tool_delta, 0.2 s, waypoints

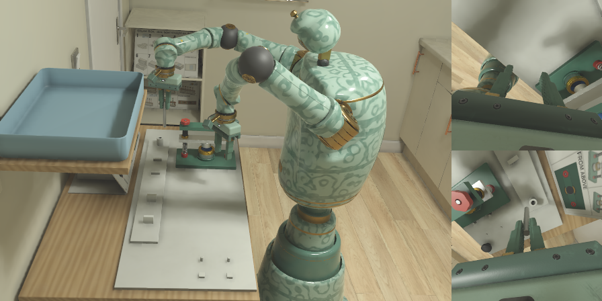R -172 772 1656, 0 100 0, -98 0 21, 11. L 46 821 1420, 1 100 0, -58 0 82, 48. Base. Camera 964, 3 50 87, 100 -7 0

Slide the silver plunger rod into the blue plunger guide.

R524397412501499500489 L500501499 B500500500
